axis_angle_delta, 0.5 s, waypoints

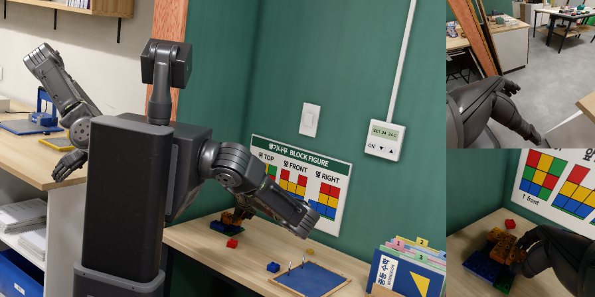R 561 -135 54, 13 36 -92, 95 -32 0, 26, tips 12 20 104, 19 58 105, 4 58 105, -9 36 47, -18 35 42. L 289 415 196, 42 40 -82, 85 -48 21, 81, tips 13 10 103, 18 -89 104, 3 -89 105, -11 -90 102, -24 -88 86. Base. Camera -1241 -542 790, 93 26 -25, 29 -95 12

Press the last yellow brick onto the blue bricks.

right position: 0.2 0.0 -0.8; rotation: -0.17 -0.26 -0.95 0.7; gripper: 1.1; thumb: 0.4 2.8 -1.1; index: -0.2 -1.6 -0.5; middle: 0.0 -1.4 -0.5; ring: 0.0 -0.1 0.1; little: 0.1 -0.1 0.1
left position: 0.0 0.0 0.0; rotation: 0.23 -0.97 -0.03 0.1
base: 0.0 0.0 0.0
